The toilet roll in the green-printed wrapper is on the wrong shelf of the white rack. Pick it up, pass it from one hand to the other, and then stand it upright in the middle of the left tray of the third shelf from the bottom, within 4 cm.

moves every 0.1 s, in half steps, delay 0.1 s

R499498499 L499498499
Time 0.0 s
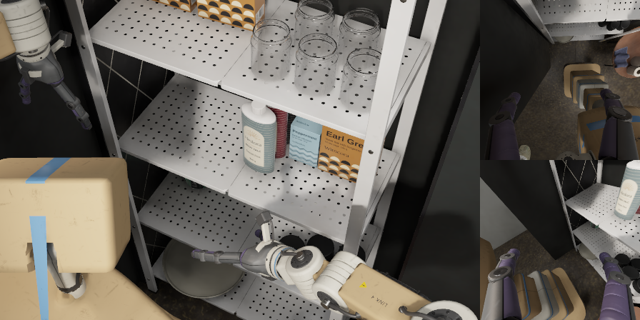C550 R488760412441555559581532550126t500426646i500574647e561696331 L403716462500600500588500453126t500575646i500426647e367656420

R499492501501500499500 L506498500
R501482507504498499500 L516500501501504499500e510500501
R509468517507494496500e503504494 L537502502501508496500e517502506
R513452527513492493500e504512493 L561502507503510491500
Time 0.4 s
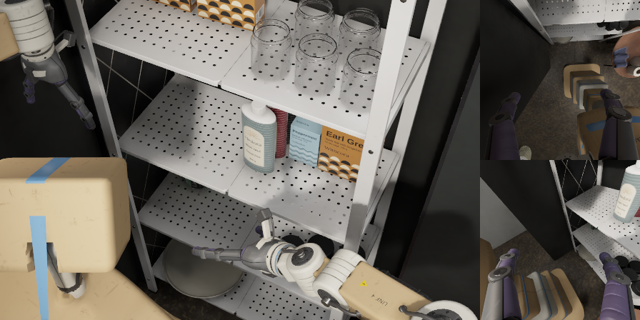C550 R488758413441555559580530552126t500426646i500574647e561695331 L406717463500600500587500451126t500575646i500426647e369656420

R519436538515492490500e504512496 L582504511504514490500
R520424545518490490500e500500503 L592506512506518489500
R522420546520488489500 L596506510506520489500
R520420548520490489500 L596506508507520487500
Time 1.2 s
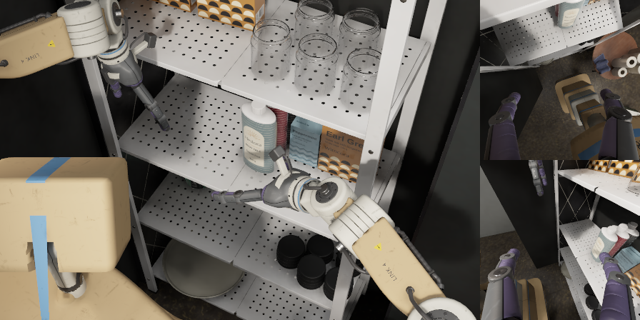C550 R498729431440548564574503567126t500426646i500574647e560692332 L447721467516598505569492428126t500575646i500426647e387661428

R503478508 L586514492513526481500
L582516488515528481500
R497496500501500499500 L572520481515530481500
L561522475515530481500
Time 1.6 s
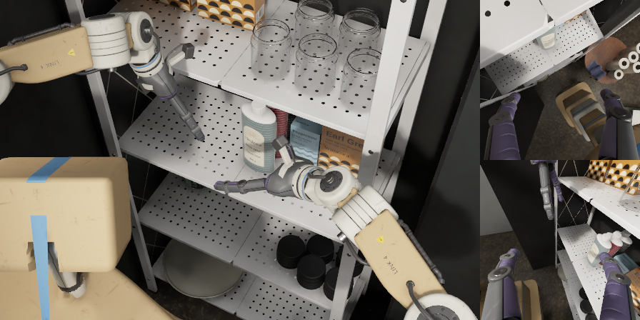C550 R498725433440547565573500568126t500426646i500574647e559691333 L466725465528595510553493415126t500575646i500426647e393665431

L546520473515528484500e495516526
L534518471514524486500
L522514474513520487500
L511508483508512491500
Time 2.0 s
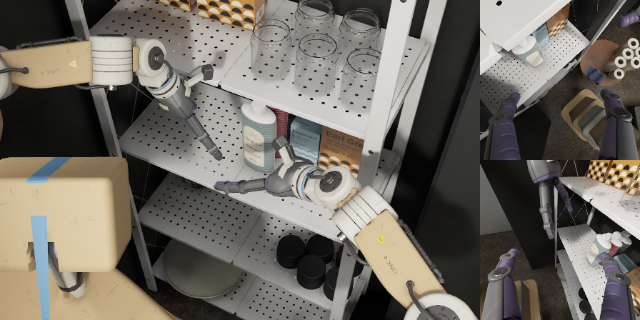C550 R498725433440547565573500568126t500426646i500574647e559691333 L476729460540591513535498406126t500575646i500426647e392668435

L503504489504508496500
L500500494
hold
hold
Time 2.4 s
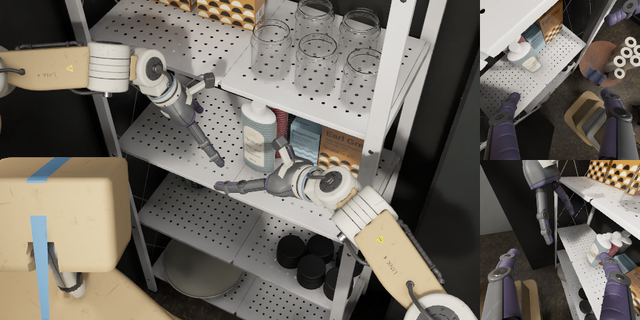C550 R498725433440547565573500568126t500426646i500574647e559691333 L477730458543589514530500405126t500575646i500426647e391668436

L496498499
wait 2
R494496497
hold
R496496499
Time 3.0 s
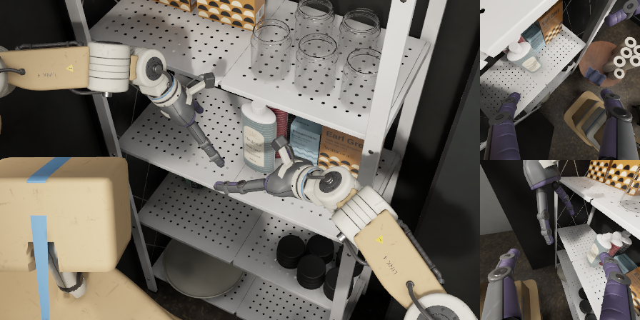C550 R498725433440547565573500568126t500426646i500574647e559691333 L477731458543589514530500405126t500575646i500426647e391668436

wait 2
L497500500
R496504499e500510506 L497504500e503510503
R497512500e504526507 L496512499e501520504
R497520500e509540508 L496520499e503528506
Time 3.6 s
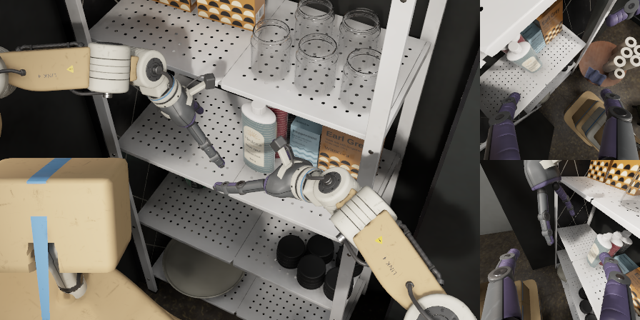C550 R498726433440547565573500568126t500426646i500574647e559691333 L477732458543589514530500405126t500575646i500426647e391669436

R497526500e509546508 L497528500e503532506
R496532499e509550508 L497534500e503538506
R496538499e509554508 L496538499e503544506
R496546499499500501500e509560508 L497544497e503548508
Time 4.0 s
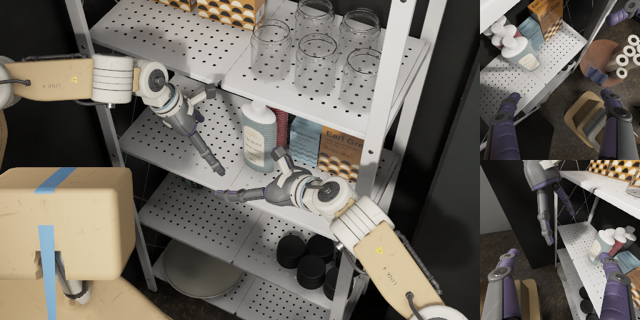C550 R498733433440547565573500568126t500426646i500574647e561701334 L477739458543589514531500405126t500575646i500426647e391675437

R497552500e510562510 L499550499e503550511
R499546499e509558508 L497548500e504548510
R499540499e506554508 L497542500e503546508
R496540499e506552508 L496540499e503546508
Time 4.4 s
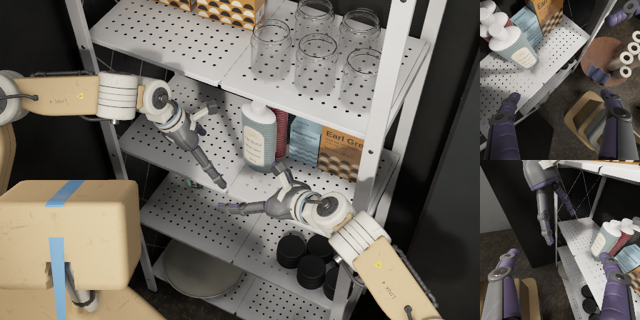C550 R498744434440547564573501568126t500426646i500574647e563713336 L478749458543589514530500405126t500575646i500426647e391685439

R496540499e506552508 L496540499e503544508
R497536500e506548508 L496536499e503542506
R497536500e506548508 L499536499e503542506
R496536499e506550508 L499538499e504544507
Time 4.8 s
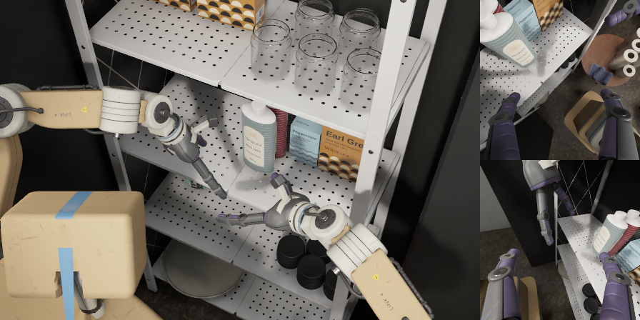C550 R498753434440547564573501568126t500426646i500574647e564724337 L477758458543589514530500405126t500575646i500426647e391694441

R499534499e504548507 L497536500e504542507
R499536499e504546507 L496536499e504542507
R496536499e504546510 L497536497e504542507
R496538499e504548510 L499538499e504544507
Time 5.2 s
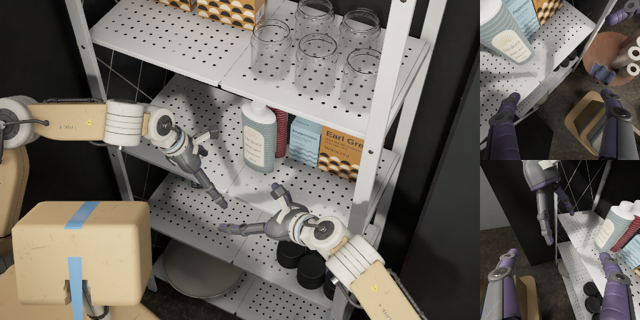C550 R498761434440547564573501568126t500426646i500574647e565735338 L477767458543589514531500405126t500575646i500426647e391703442

R497542500e504552510 L497542500e504546510
R497538500e504550510 L497540500e503544508
R497538500e504550510 L496538499e503544508
R497540497e506552508 L496540499e504546510
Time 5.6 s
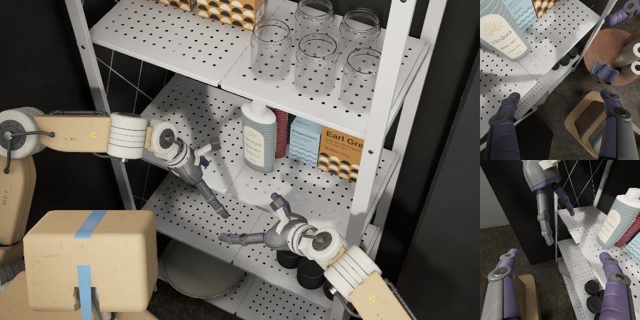C550 R498770434440547564573501568126t500426646i500574647e566745339 L478776458543589514530500405126t500575646i500426647e391712444

R497540497e506552508 L497540500e504546510
R497538500e506550511 L499538499e506544508
R497538500e506550511 L499538499e504544510
R497536500e504548510 L497536500e504544510
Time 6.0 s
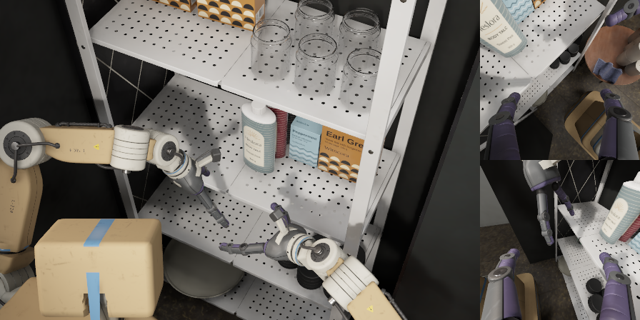C550 R498779434440547564573501568126t500426646i500574647e567756340 L478785458543589514530500405126t500575646i500426647e391721445

R499538499e504548510 L496538499e504546510
R499540499e506552511 L497542497e506548511
R497540500e506552511 L499542499e506546511
R496540499e506550511 L499540499e506544511
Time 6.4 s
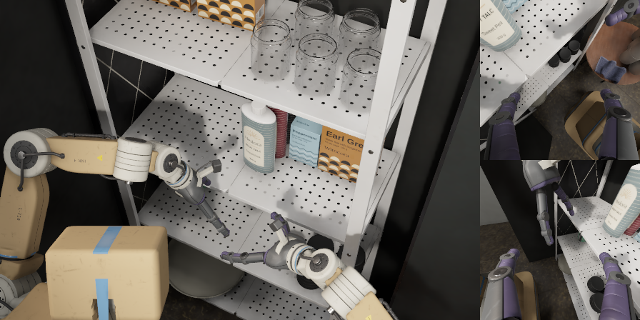C550 R498788434440547564573501568126t500426646i500574647e569767342 L478794458543589514530500405126t500575646i500426647e391731447

R496536499e506548511 L497536500e504544510
R499536499e506550511 L497536500e504544510
R499540499e507554513 L496540499e504548513
R497538500e506552514 L497538497e504546513
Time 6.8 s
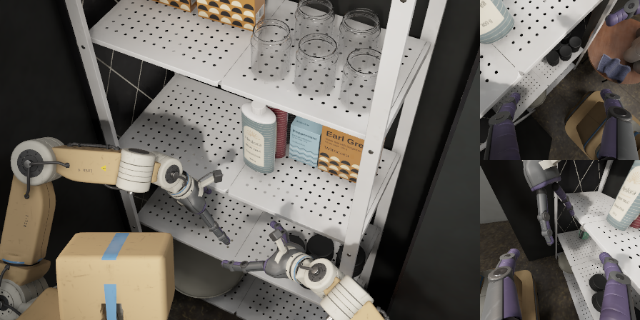C550 R498797434440547564573501568126t500426646i500574647e570777343 L477803458543589514531500405126t500575646i500426647e392740449

R496536499e506550514 L497538500e506546511
R497538497e506552514 L497536500e506546511
R497540497e506556514 L497540497e506550514
R497538500e507556515 L497538497e506550514
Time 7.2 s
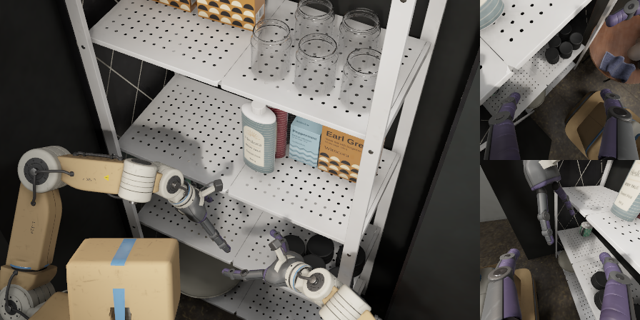C550 R498806433440547564573501568126t500426646i500574647e571788345 L477811458543589514531500405126t500575646i500426647e392749452

R497530500e506550517 L497530497e506546511
R497522497e504544516 L497522497e506538508
R496514496e503534514 L499516499e506528508
R496508499e503524514 L499510499e504520507
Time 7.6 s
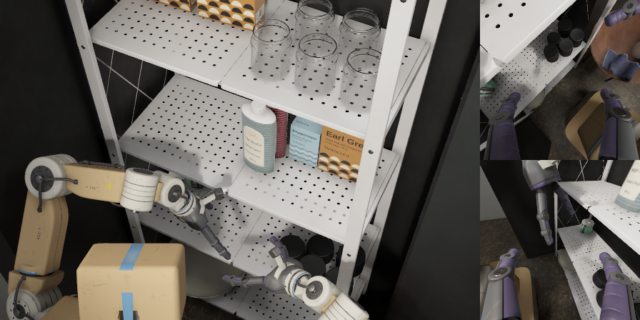C550 R498812433440547565573501568126t500426646i500574647e573799348 L477818458543589514530500405126t500575646i500426647e392759454

R497502500501500499500e502514510 L497502497e504510504
R499500499
hold
hold
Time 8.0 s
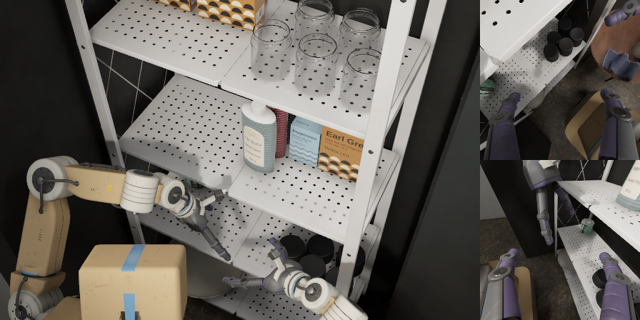C550 R498813433440547565573500568126t500426646i500574647e573802349 L477819458543589514530500405126t500575646i500426647e393761454

hold
L499510504501496499500
L500524508504492499500t500499501i500502501
L500544517507486499500t500499500i500501500
L499564524510480496500t500499500i500502500
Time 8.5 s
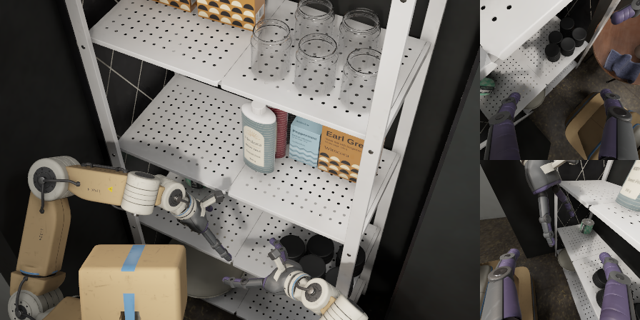C550 R498813433440547565573500568126t500426646i500574647e573802349 L477821459543589516533501406126t500574646i500426647e393761455

L499578533511474494500t500496501i500507502
L499582538514470494500t500500499i500499500
L496580544515470493500i500499500
L492578548515470493500t500501500i500499500
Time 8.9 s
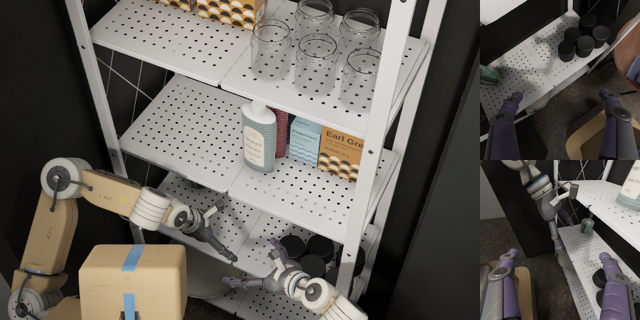C550 R498813433440547565573500568126t500426646i500574647e573802349 L478837466541586531550507414125t500572647i500430648e398767459

L486574554515470490500t500499500i500500499
L485568558515470490500i500499500
L482562561517470489500t500495501i500505501
L481558565517470489500t500499500i500499500
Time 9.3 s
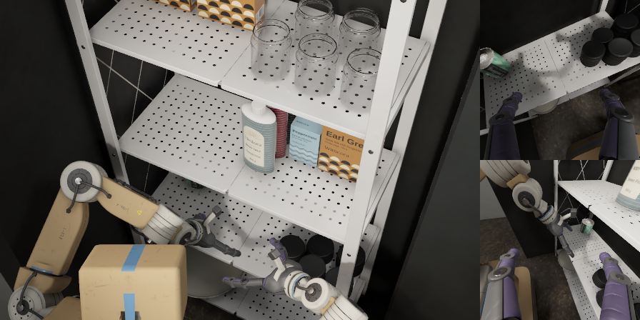C550 R498813433440547565573500568126t500426646i500574647e573802349 L476853478537579548568512428126t500572646i500429647e405776463

L475552574518472487500t500497501i500505501
L471548578518472487500t500501500i500498499e517544514
L468542581518472484500t500497501i500504501
L467534582518474484500t500501499i500497499
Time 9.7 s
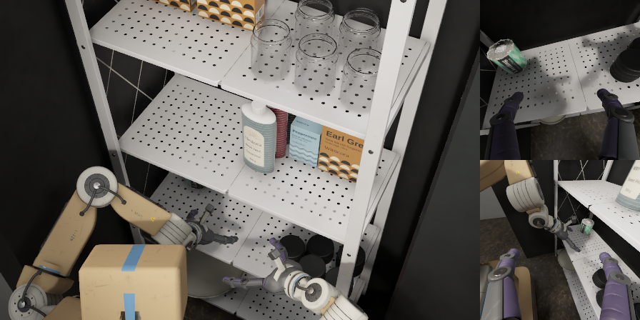C550 R498813433440547565573500568126t500426646i500574647e573802349 L471865494532569564583513445121t500569647i500431648e410785466

L463528587518474484500t500497500i500504501
L460524589518474484500t500502499i500497499
L460518589518478484500t500497501i500504501e478550526
L457514592518478484500t500501500i500498499e466556531
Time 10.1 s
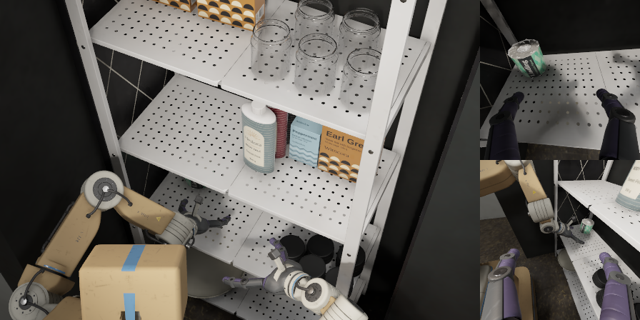C550 R498813433440547565573500568126t500426646i500574647e573802349 L464872512526558578593509463119t500568647i500432648e409794470

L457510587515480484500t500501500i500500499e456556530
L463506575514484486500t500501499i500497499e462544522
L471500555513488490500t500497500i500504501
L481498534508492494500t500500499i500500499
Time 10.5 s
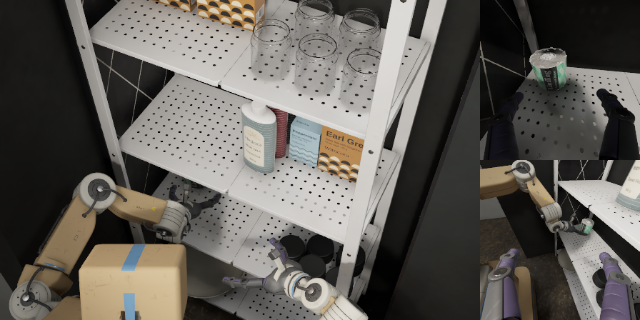C550 R498813433440547565573500568126t500426646i500574647e573802349 L456875530519546587597502478121t500569647i500431647e401804475

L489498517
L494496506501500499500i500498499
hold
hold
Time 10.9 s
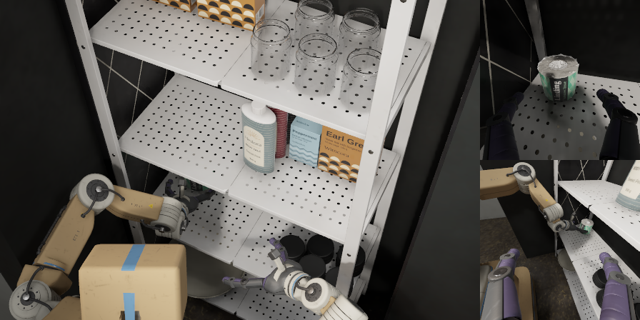C550 R498813433440547565573500568126t500426646i500574647e573802349 L453875535517542589598500481120t500569646i500432647e400806476

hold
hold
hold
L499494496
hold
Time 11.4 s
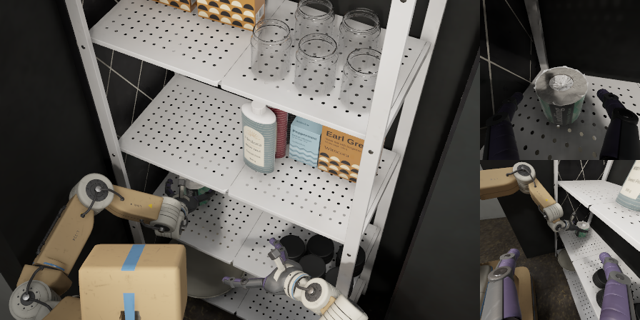C550 R498813433440547565573500568126t500426646i500574647e573802349 L453875535518542589598500481121t500569646i500431647e400806476

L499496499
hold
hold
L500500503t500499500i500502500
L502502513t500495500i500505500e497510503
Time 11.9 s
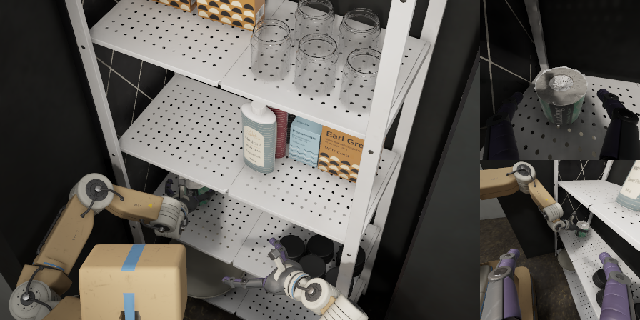C550 R498813433440547565573500568126t500426646i500574647e573802349 L453874535518542589598500481121t500569646i500431647e400805476

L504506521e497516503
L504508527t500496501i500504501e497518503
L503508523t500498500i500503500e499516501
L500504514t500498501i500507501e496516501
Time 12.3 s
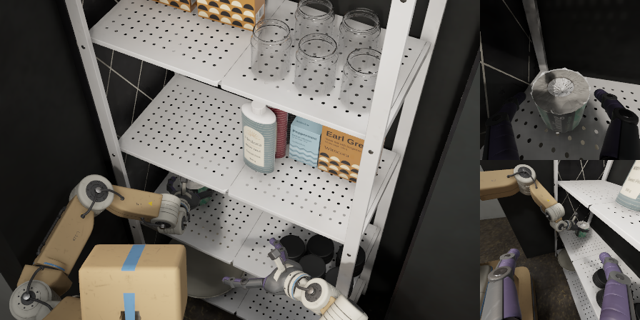C550 R498813433440547565573500568126t500426646i500574647e573802349 L454876540517542589598500481112t500564646i500436647e399808476

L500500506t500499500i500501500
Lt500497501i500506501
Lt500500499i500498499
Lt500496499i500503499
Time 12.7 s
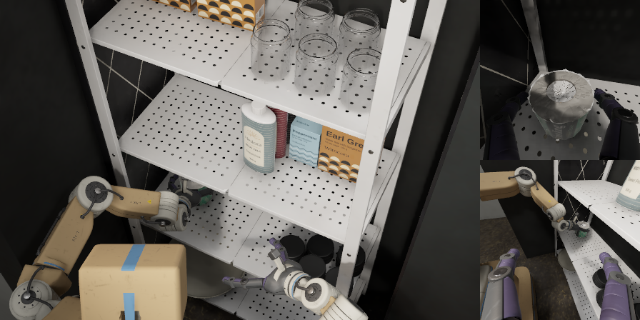C550 R498813433440547565573500568126t500426646i500574647e573802349 L455877542517542589598500481104t500561647i500441648e398809477

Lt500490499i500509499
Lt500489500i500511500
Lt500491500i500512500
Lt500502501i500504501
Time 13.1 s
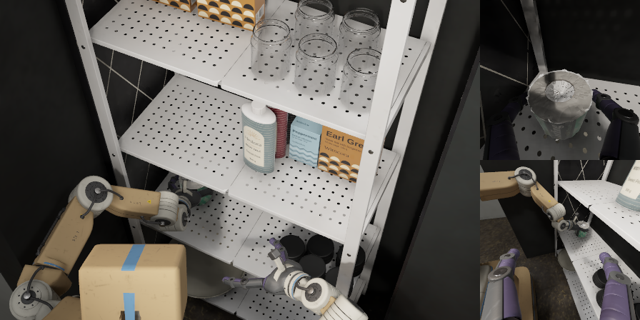C550 R498813433440547565573500568126t500426646i500574647e573802349 L455877542518542589598500481091t500554646i500446647e398809477

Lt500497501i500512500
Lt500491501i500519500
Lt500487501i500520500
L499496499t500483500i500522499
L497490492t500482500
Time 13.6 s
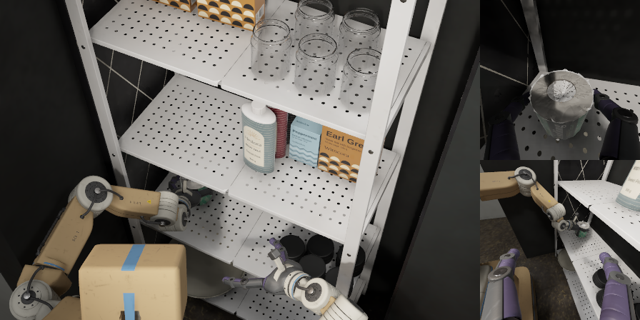C550 R498813433440547565573500568126t500426646i500574647e573802349 L455877542518542589598500481088t500555646i500451647e398809477

L496480487i500521498
L496476487
L496476487t500486499
L497484492
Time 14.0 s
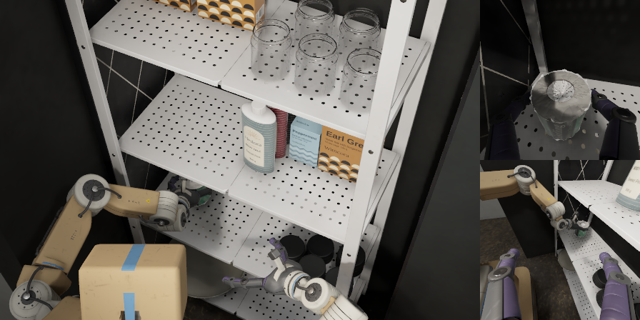C550 R498813433440547565573500568126t500426646i500574647e573802349 L454874540518542589598500481083t500552647i500452647e397808477

hold
hold
hold
L510496490500502500500
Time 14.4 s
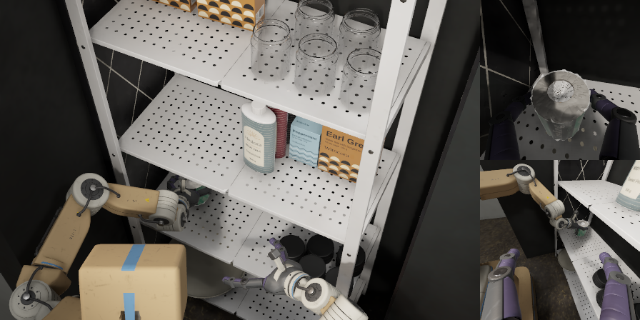C550 R498813433440547565573500568126t500426646i500574647e573802349 L454873539518542589598500481081t500550646i500453647e397807477

L525494480500506500500
L549492467500512500500
R499496499t500501500i500499500 L569490456500518500500
R501486499501502501500 L583488447500522500500
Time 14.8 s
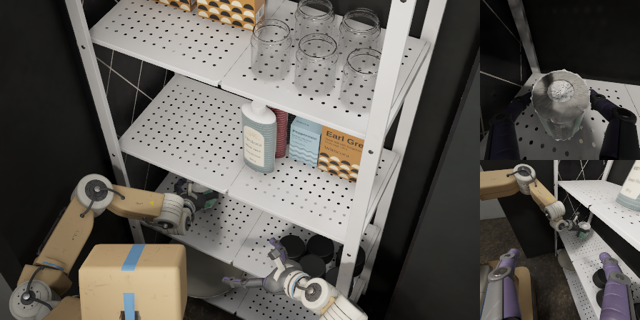C550 R498813433440547565573500568126t500426646i500574647e573802349 L462872534523542588597500474080t500550646i500453647e400807476

R506474497501504501500 L590486440500524500500
R514456497506508503500 L583486433500524500500
R520438497509512503500t500501500i500499500 L566484427499522499500
R525424494510516504500 L546480416497524500500
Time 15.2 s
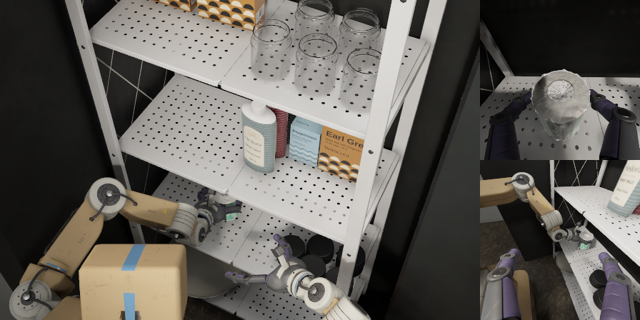C550 R501807433442544569576499565126t500427646i500573647e573800348 L481870521538542582591500458080t500550646i500453647e408806473

R528416491511518506500 L529474408497524503500
R530412487513520507500t500504501i500494502 L517470402497524503500
R530414481513522507500t500501500i500499500 L510466398496526504500
R528418474516524507500t500504501i500494502 L509458400496526504500
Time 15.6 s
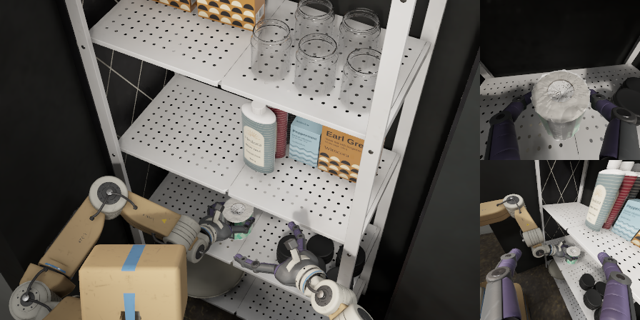C550 R508789431450535579584498554124t500429647i500569648e572796343 L488865501551545573582501443080t500550646i500453647e411802471

R528422469517524508500t500499499i500503499 L509452402497526503500
R527428462517524508500t500503501i500496501 L512446405497526503500
R524436456517526508500t500499500i500503499 L512442411497528503500
R518450453517524508500t500504501i500495501 L513434415497528503500
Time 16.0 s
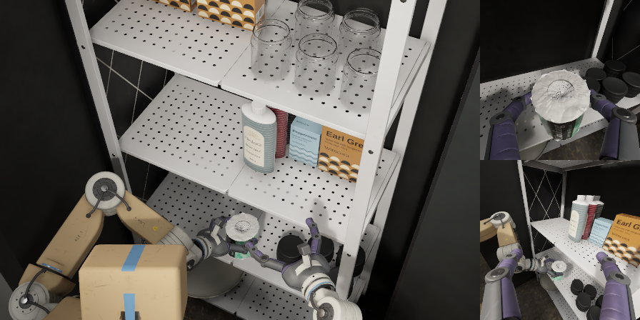C550 R515773424464522591593498537120t500431647i500568648e571792336 L491855480564548561569501427080t500550646i500453647e412794468

R514462457516520507500t500500499i500501499 L512430422496528501500e484448487
R508474466511514506500t500504500i500495501 L515424428497528500500e476452490
R504482479506510503500t500498499i500503499 L515418433497528500500
R501490490i500502499 L515410439500530500500
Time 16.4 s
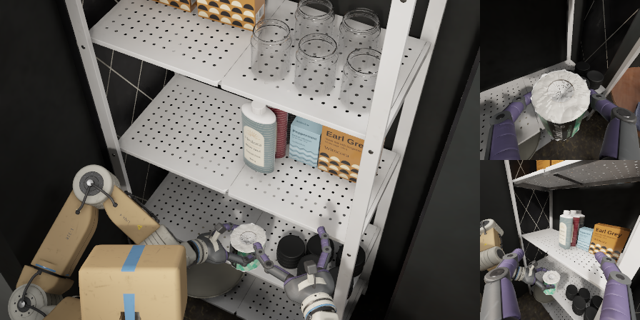C550 R518766416476511596597500525116t500433647i500566648e570792328 L495840463574549546552500415080t500550646i500453647e409783465

L516408446500530500500
R496498499500500500500 L517404452499528499500
L517400457497528497500
L517396466500528497500
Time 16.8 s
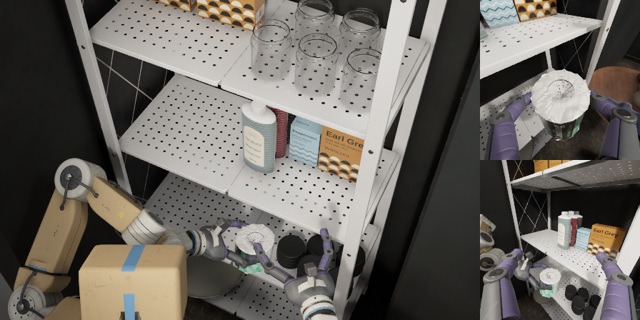C550 R518765416477511597597500523121t500431646i500568647e570791328 L499821451582549529534500406080t500550646i500453647e402776464

L517398474500526497500
L517396477499526496500
L517392480500524494500e483478489
L517394489500522494500
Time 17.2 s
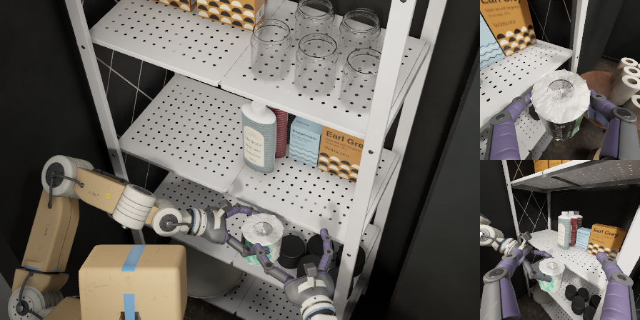C550 R518765416477511597597500523121t500431646i500568647e570791328 L503799445587548512515499401080t500550646i500453647e396771463

L517392491500524494500
L517392494500524494500
L516392498501522493500
L516398501501518493500
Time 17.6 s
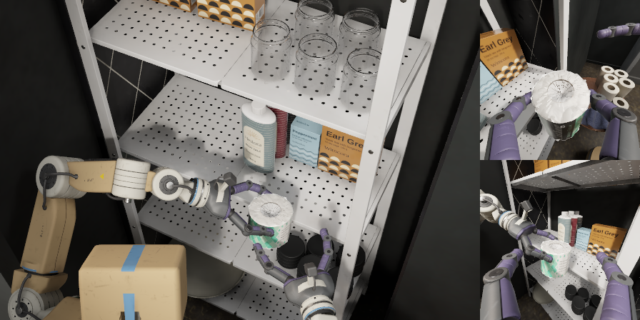C550 R518765416477511597597500523121t500431646i500568647e570791328 L507777443589545497497499400080t500550646i500453647e395766459

L516404504500516494500
L511430503501512496500
L504454501501508496500
L499476501
